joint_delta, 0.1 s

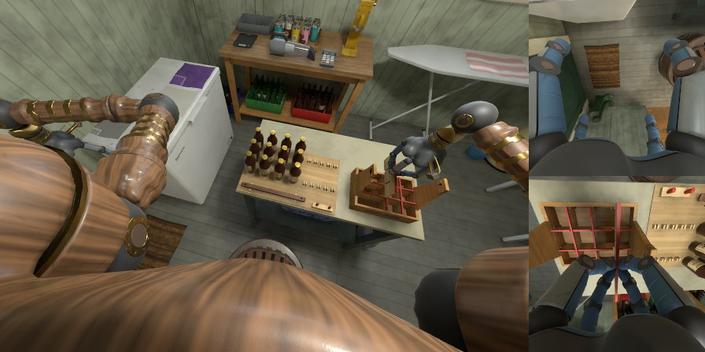R joints 82 75 -92 116 79 -93 -7, 548 -447 252, -2 7 -100, 76 65 4, 5, tips 0 -13 178, 13 1 178, 1 12 178, -12 -1 177. L joints 19 69 84 97 -70 -98 13, 334 810 238, -1 0 -100, 61 -80 0, 195, tips 0 110 179, 110 0 179, 0 -110 179, -110 0 179. Torso joints 454. Base. Camera 99 12 879, 45 9 -89, 19 -98 0

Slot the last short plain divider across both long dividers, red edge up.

R505467458484447525488495t501512493i482492488m495482489r515508491 L500500500500500500500500 B500500500
